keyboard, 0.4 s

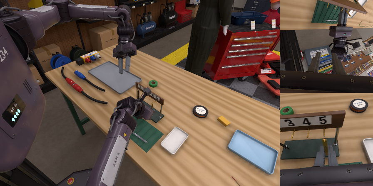R 56 563 492, 51 69 51, 71 0 -71, 7. L -76 383 587, 0 60 -80, 84 -43 -33, 28. Camera 1484, 0 67 74, 100 0 0

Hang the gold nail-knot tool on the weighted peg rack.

R> d2 f1 w2 x3
